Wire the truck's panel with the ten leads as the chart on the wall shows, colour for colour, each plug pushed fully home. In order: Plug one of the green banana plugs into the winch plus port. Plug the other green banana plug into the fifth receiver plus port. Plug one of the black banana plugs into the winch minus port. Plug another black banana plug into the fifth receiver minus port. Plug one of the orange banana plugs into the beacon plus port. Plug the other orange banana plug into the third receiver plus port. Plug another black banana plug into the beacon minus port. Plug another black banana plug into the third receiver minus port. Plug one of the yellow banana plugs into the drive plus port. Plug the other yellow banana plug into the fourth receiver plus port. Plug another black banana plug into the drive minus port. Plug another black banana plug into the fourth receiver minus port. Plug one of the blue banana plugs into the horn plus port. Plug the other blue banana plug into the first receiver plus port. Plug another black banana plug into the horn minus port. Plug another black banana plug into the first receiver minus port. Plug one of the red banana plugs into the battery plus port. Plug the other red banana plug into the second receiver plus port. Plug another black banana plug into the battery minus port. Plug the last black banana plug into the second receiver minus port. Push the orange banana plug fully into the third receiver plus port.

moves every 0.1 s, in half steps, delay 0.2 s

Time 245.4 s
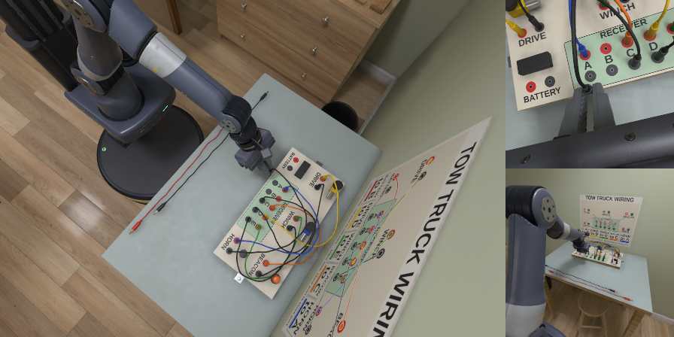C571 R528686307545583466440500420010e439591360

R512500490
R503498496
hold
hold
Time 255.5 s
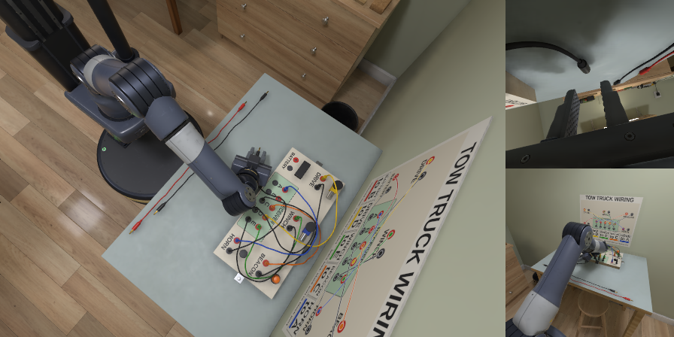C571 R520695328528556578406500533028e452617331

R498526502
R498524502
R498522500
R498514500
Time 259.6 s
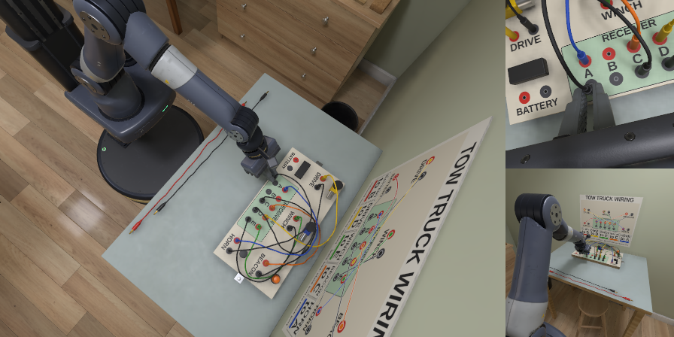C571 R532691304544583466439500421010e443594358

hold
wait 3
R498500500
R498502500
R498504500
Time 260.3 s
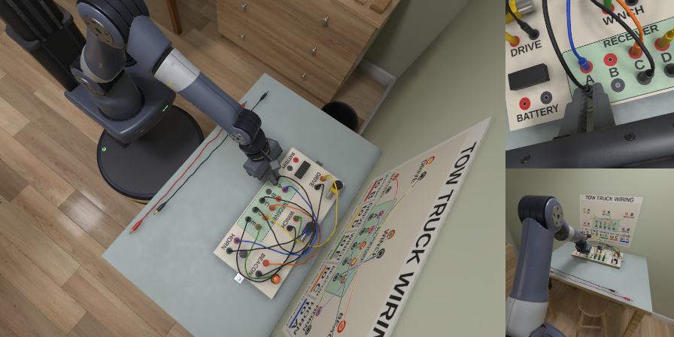C571 R533691303545583466439501421010e445596357

R498506500
R498506500
R498506500498500500500
R498506500
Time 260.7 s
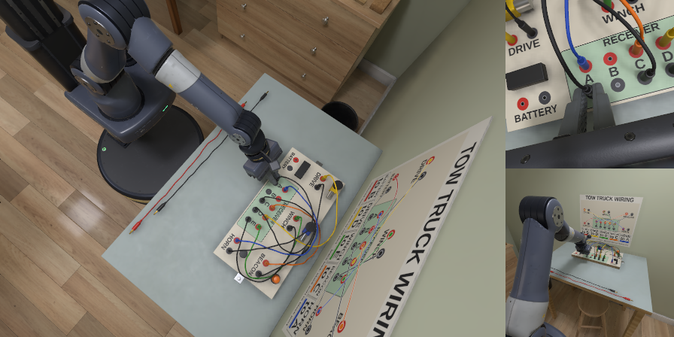C571 R533692303545583466439501421010e445596357

R498510500
R498510500
R498498500500500500500
hold
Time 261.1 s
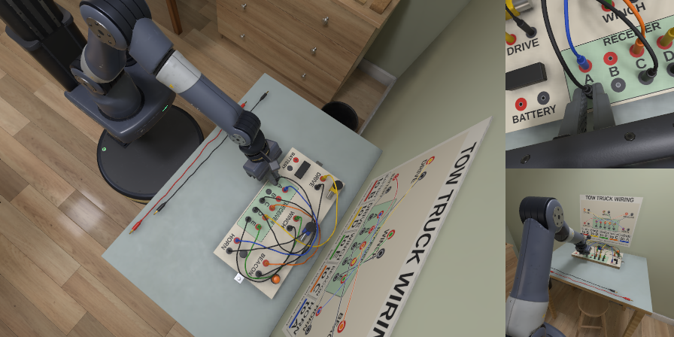C571 R533693303545582466439500421010e446596357

hold
R498496500500500500500
hold
hold
R498502500500500500500
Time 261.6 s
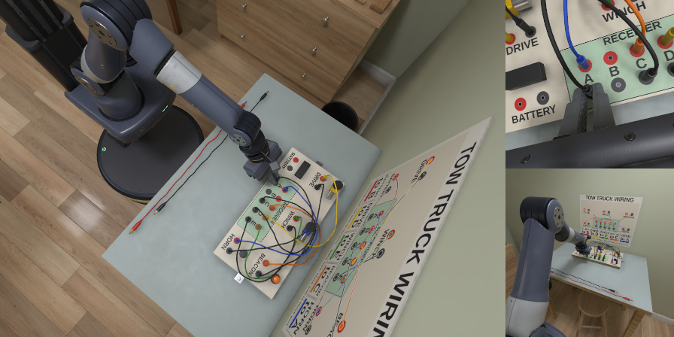C571 R533693303545583466439500421010e446596356

R496506499
R496512499
R496516499502500502500
R496518499
R496522501503500505500
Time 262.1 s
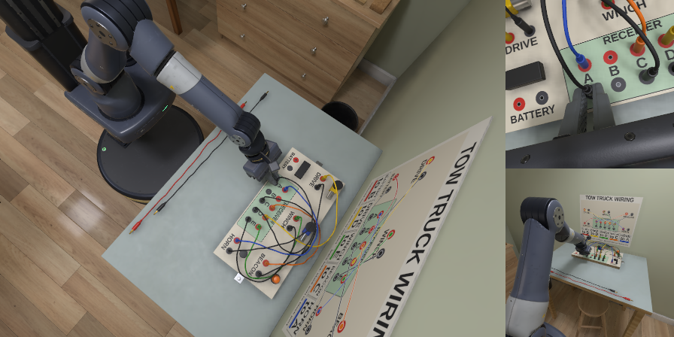C571 R533694303545583466439500421010e446597356

R496524501
R496526501
R496520501
R496518501
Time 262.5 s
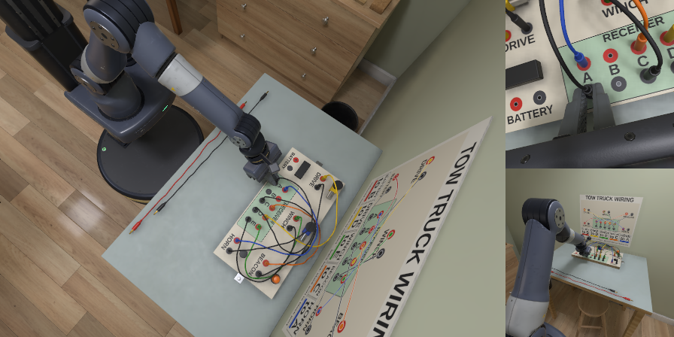C571 R533695303545583467439501420011e447597356

R496510499
R496502499502500502500
R496498499
R496494499500500500500
hold
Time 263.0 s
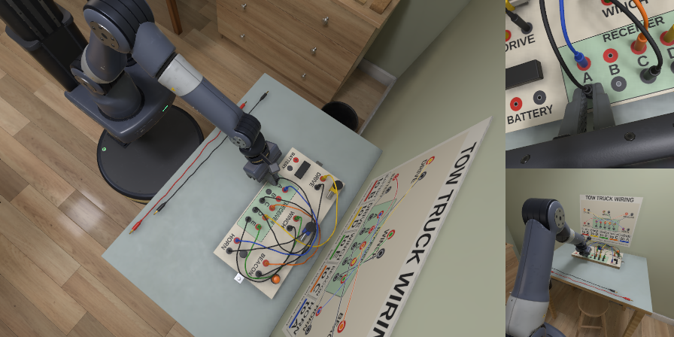C571 R533695303545583467439501420010e447597356

hold
hold
R498496500500500500511
hold
hold
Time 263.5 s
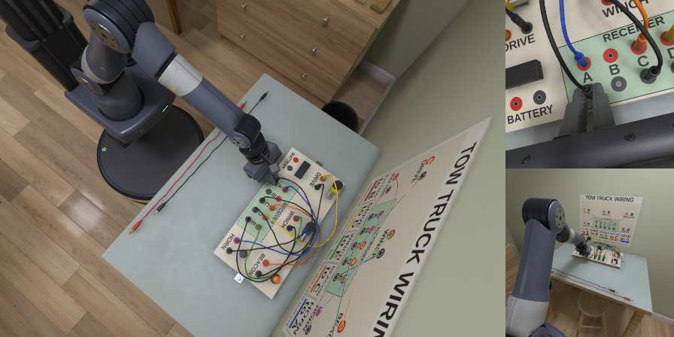C571 R533695303544583467440501420010e447597356

hold
R496496501
R491482507
R484464510502502500500
R476446515512510502500
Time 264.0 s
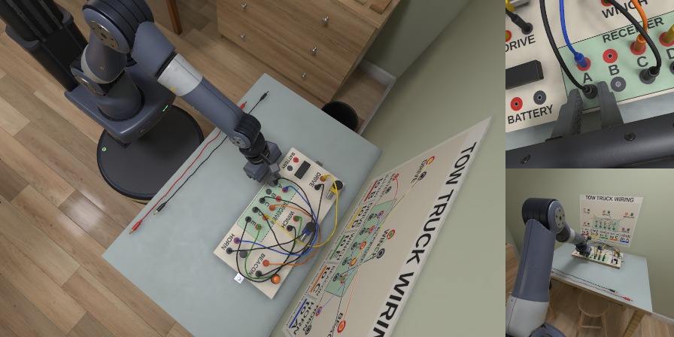C571 R533695303544583467440501420021e446597356

R471432522526518504500
R466422527538526505500
R463420531544530506500
R466428542546532507500
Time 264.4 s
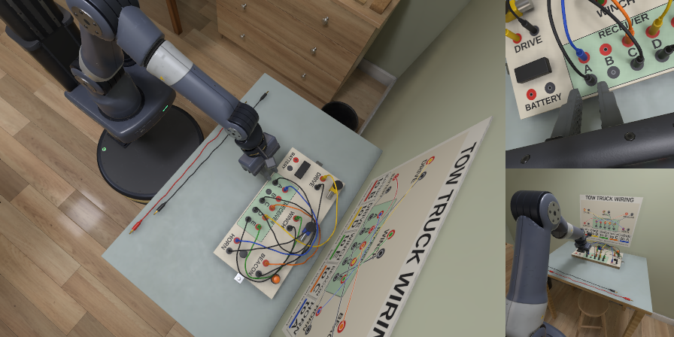C571 R528684306541587472434507425021e440592359

R468444556548534507507
R470460568548534507500
R472474579548534507500
R475486589548534507500
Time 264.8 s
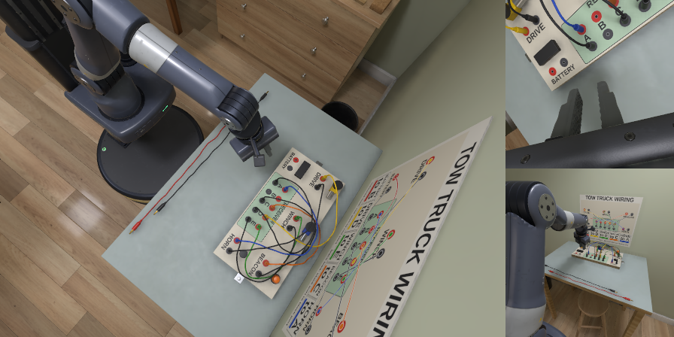C571 R521669315533594493418525449026e433588361

R476496598548532507500
R475498600548532507500
R475500600548534507500
R475500600548534507500
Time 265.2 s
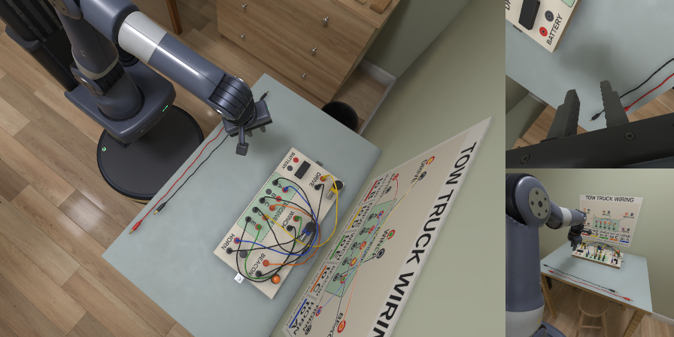C571 R516666334530594518408533481028e429586364

R476500598548532507500
R476506594549532507500
R477514588548534507500
R481532576548534507500
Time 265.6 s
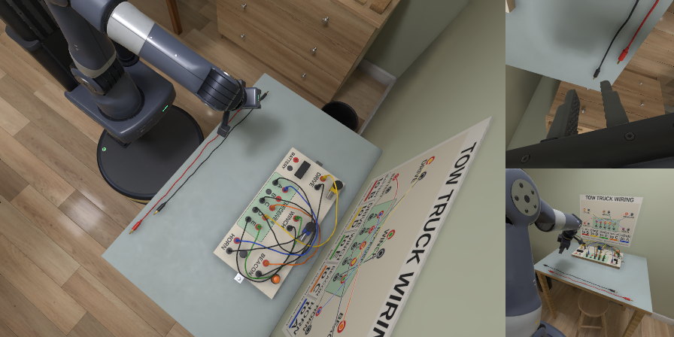C571 R511666355533584542406529516028e423583369

R485552561548532507500
R491576533544530506500
R494586511536526503500
R498582502524518503500
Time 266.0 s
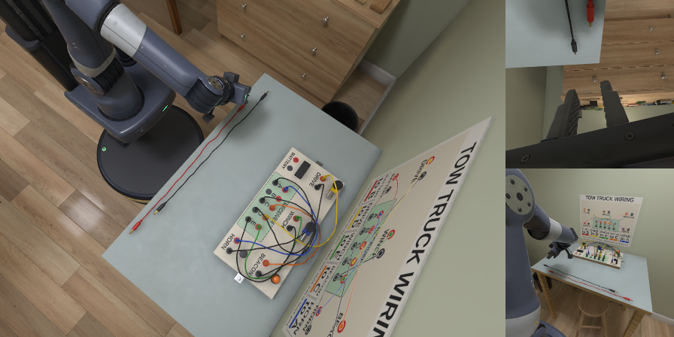C571 R507673372542568560413513547028e422583369

R498570498514510502500
R498552500506504501500
R498536500502502500500
R498518500
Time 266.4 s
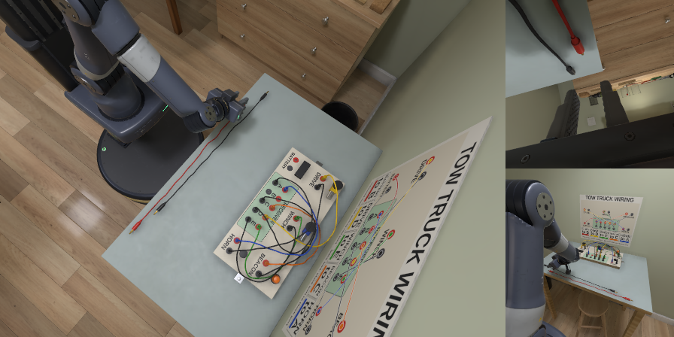C571 R507690374550557566420501560028e434589361

hold
hold
R500510500500500500485
R502522500500498500500
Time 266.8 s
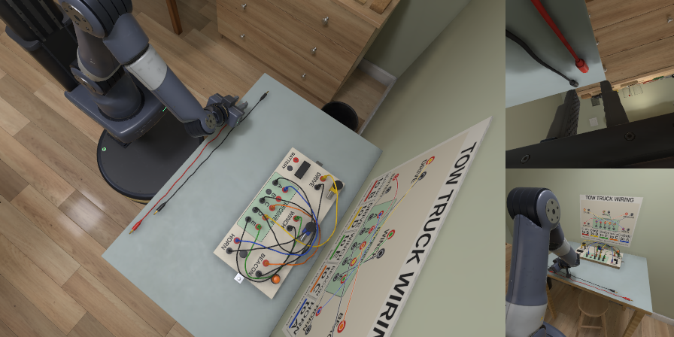C571 R507695374550556566421500561028e438591359

R500526500
R498526500
R498522500
R498516500
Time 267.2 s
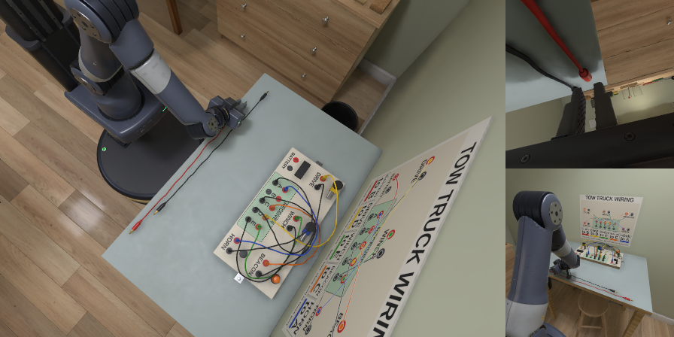C571 R507699374550556566420500560013e441593357

R498508500
R498504500
hold
hold
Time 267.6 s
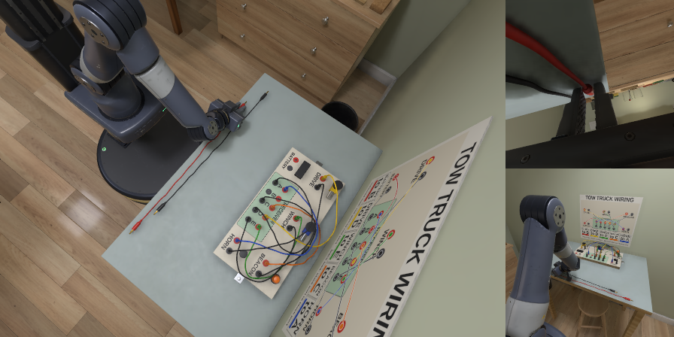C571 R507703374550556566420500560013e444595355

R500500500500500500487
hold
hold
R498500502
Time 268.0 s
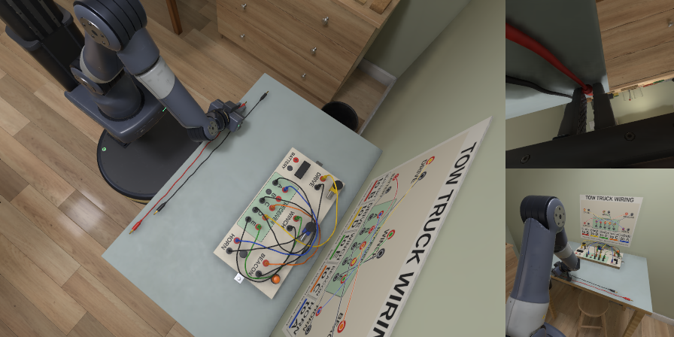C571 R507703373550556566420500560011e444596355

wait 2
R500482502
R505462507498500500500
R527450520494498499500
R553452538490494501500
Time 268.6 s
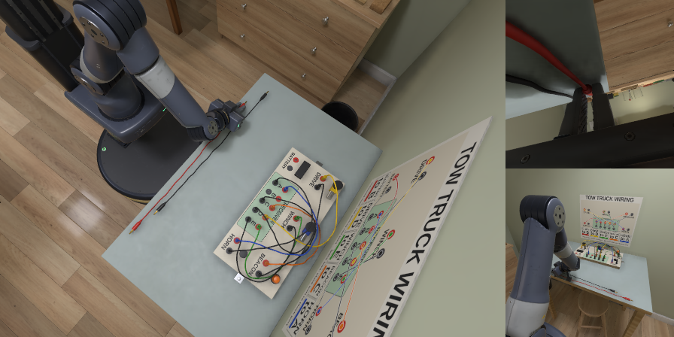C571 R507702374550556566420500560010e443595356

R575464553486490500500
R588474563484490500500
R595478568484490500500
R595478568482490497500
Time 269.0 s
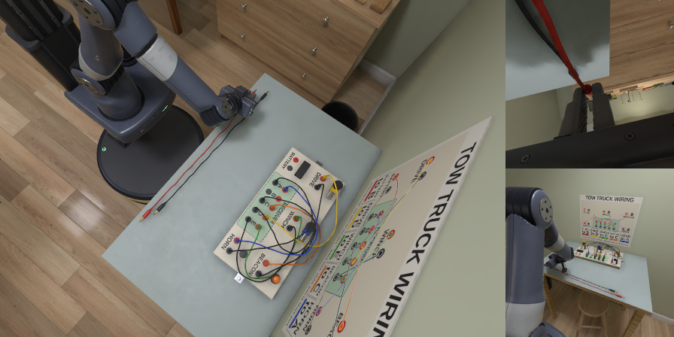C571 R518692381547561564418504557010e441591365

R596476560480488497500
R589474543478486499500
R557472486470482500500
R520470430460476498500
